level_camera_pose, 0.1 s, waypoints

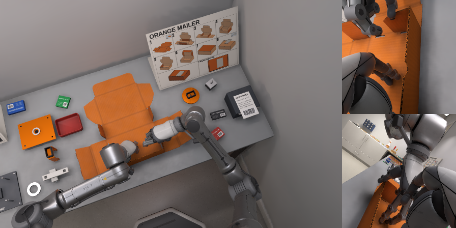R -80 1233 277, -45 88 -16, -82 -48 -30, 30, tips 14 18 122, 17 82 123, 7 47 80, -11 44 71. L -189 1280 216, -22 94 -28, -49 -35 -80, 104, tips 8 13 132, 26 -110 136, 5 -110 135, -11 -44 71. Base. Camera 2099, 0 95 32, 100 0 0
R480808319455588484418452470030t500500500i500500500m500500500r500500500 L453820304478594472451465420104t500500500i500500500m500500500r500500500 B500500500

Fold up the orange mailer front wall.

R480803327455588483417452470036t499494506i500503501 L452822304478593470450463422103t501494502i499496499m503482498 B500501500
